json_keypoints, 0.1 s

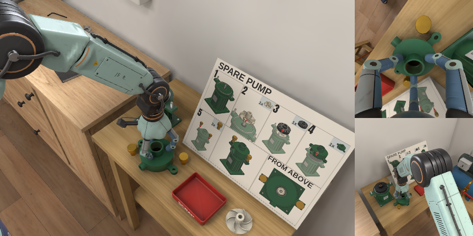R 518 15 836, -1 0 -100, 88 47 -1, 55, tips 0 -35 146, 31 18 146, -31 18 146. Camera 274 -511 1625, 34 56 -75, 84 -54 -2
{"arm": {"points": [519.0, 15.3, 955.5, 485.1, -2.5, 835.8, 551.1, 32.7, 835.2], "thumb": [0.0, -35.0, 146.3], "index": [30.7, 17.7, 146.3], "middle": [-30.9, 17.6, 146.3]}}

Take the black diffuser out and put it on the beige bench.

{"arm": {"points": [516.4, 14.7, 968.5, 485.1, -2.6, 847.9, 551.8, 32.9, 849.1], "thumb": [0.0, -35.2, 146.3], "index": [30.6, 18.2, 146.3], "middle": [-30.6, 18.1, 146.4]}}
